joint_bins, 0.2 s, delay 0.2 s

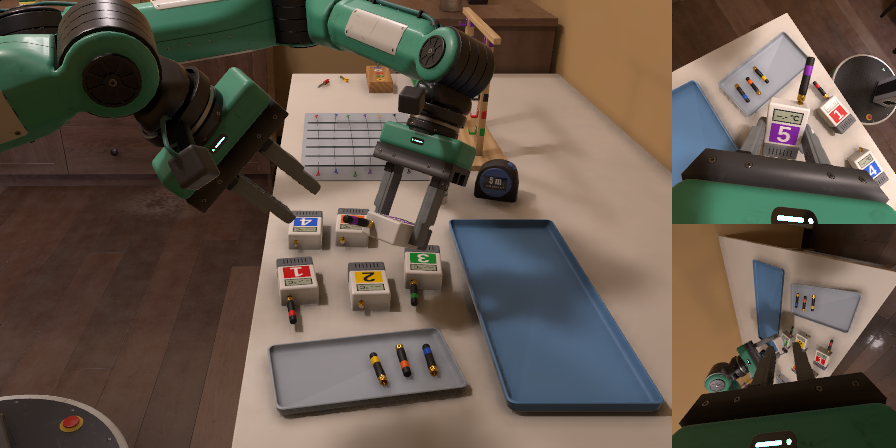R joints 91 -14 -70 57 -89 63 80, 618 338 236, 8 71 -70, -17 -69 -71, 26. L joints 117 78 -118 86 122 -80 107, 557 524 119, 10 -46 -88, -97 -22 0, 49. Torso joints 512. Camera 1109 35 506, -72 52 -46, 58 81 0

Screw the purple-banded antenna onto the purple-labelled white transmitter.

128 132 128 129 127 128 40 59 130 147 133 140 92 110 159 91 128
